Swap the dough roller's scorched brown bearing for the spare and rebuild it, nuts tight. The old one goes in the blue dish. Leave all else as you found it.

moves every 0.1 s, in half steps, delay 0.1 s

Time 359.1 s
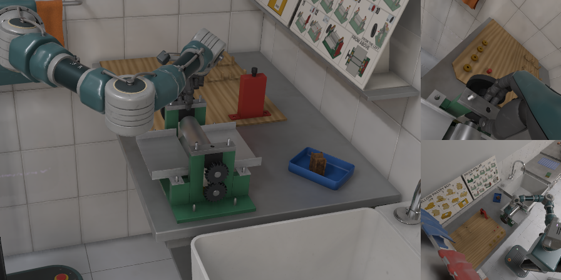C531 R496680608501600500470500595026t515526625i524567625m507566626r490543556l478542551e468635515

Rt500496500r500498506l500499504
Rl501497504
Rl501498505
Rr500500502l500500503
Rr500500502l500500503
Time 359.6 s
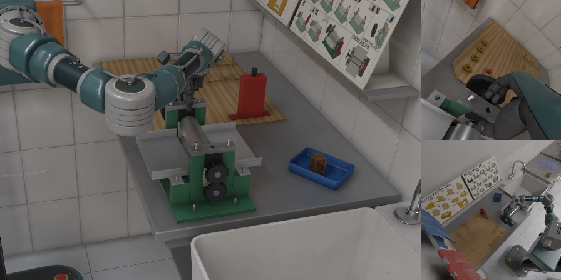C531 R496680608501600500470500595038t515520625i524573625m507573626r490540562l478539556e468635515

Rr500500502
R498496501r500500502
R497478502r500500502l501500501
R493458508500502500500
R477450538500510500500e511476511
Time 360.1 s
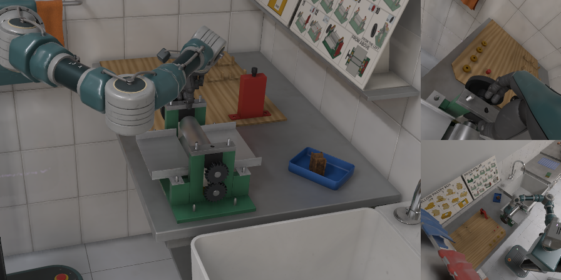C531 R496677608501600500470500595038t515520625i524574625m507573626r490540565l478539559e468635515

R457456572500522500500
R442474601500532500500
R436494616500536500500
R436524616500536500500
R438546612500536500500
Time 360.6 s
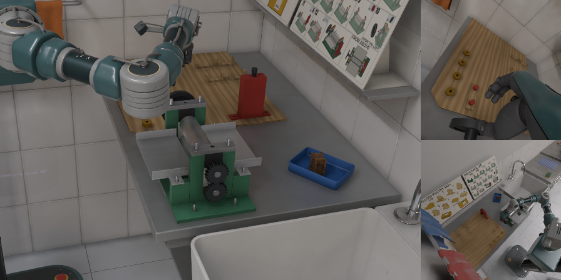C531 R485671630501600499492501600038t515520625i524574625m507573626r490540566l479539560e474630524

R437560607501534502500
R437562607501534502500
R437564607502534499500e530534621
R438564609502534499500e520542634
R438564609502534499500e508550641
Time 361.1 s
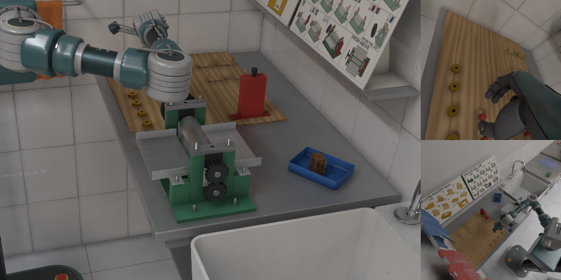C531 R470686658500600499522501597038t515520625i524574625m507573626r490540566l479539560e485635551

R439564608500536500500e495556643
R441560604499534498500e481556642
R446556597500532497500e470556627
R456546577502524499500e469542597
R469532552502518499500
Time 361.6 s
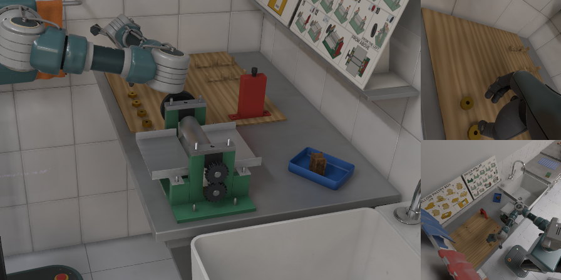C531 R455701684500600499549500587038t515520625i524574625m507573626r490540566l479539560e483648586

R484516525
R493506508
hold
R499500498500500500500
R499502498
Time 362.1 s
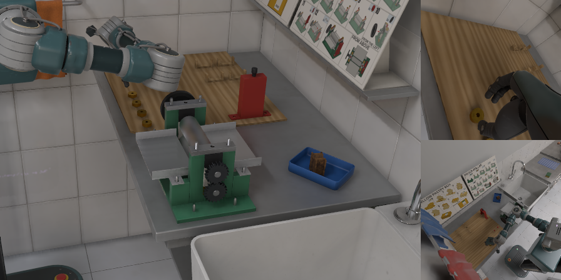C531 R453704689501600500554500584038t515520625i524574625m507573626r490540566l479539560e480651595

R499514498
R499528498
R499538498
R499542498
R500538500
